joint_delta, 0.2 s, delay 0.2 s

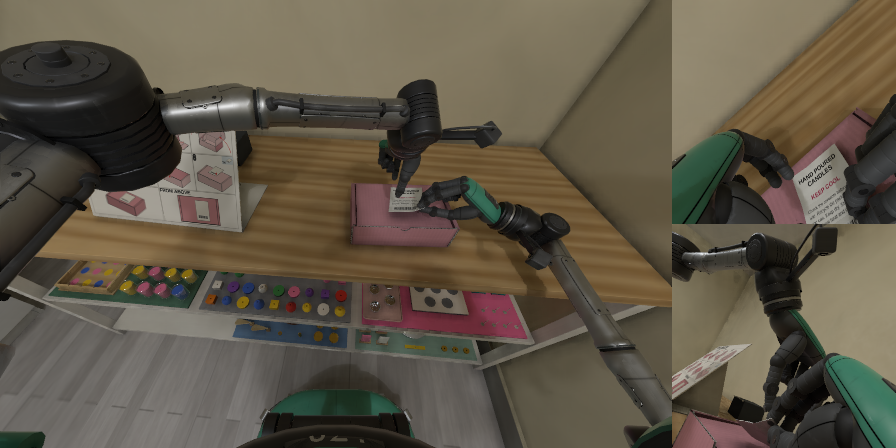R joints 10 37 1 96 134 -61 -74, 487 -190 109, 26 85 -46, 34 36 87, 0, tips 15 38 123, 23 51 125, 6 49 124, -10 41 61, -21 40 55. L joints 107 3 -99 82 63 -70 76, 540 -141 125, 3 0 -100, -98 18 -3, 42, tips 15 -19 124, 23 -75 125, 6 -76 125, -10 -40 66, -21 -39 60. Torso joints 242. Base. Head 0 41. Camera 138 0 442, 66 0 -75, 0 -100 0

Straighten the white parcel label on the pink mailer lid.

R489519483517472538544500t501514495i499493498m500493497r500501496l500501497 L500500500500500500500499t500500500i500500500m500500500r500500500l500500500 B500500500 E499500
